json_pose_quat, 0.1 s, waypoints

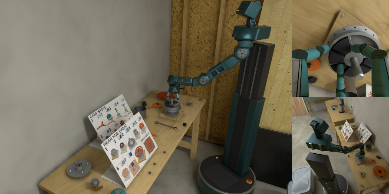R 348 -425 132, 0 0 -100, 86 51 0, 58, tips 0 -39 152, 33 19 152, -30 18 151. Base. Camera 1463 963 996, -46 -78 -42, -86 52 -2
{"arm": {"position": [0.348, -0.425, 0.132], "rotation": [0.001, 0.495, 0.869, 0.002], "gripper": 0.058, "thumb": [0.000, -0.039, 0.152], "index": [0.033, 0.019, 0.152], "middle": [-0.030, 0.018, 0.151]}, "base": [0.000, 0.000, 0.000]}

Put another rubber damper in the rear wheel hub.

{"arm": {"position": [0.350, -0.426, 0.131], "rotation": [0.001, 0.494, 0.869, -0.003], "gripper": 0.067, "thumb": [0.000, -0.038, 0.152], "middle": [-0.043, 0.025, 0.154]}}
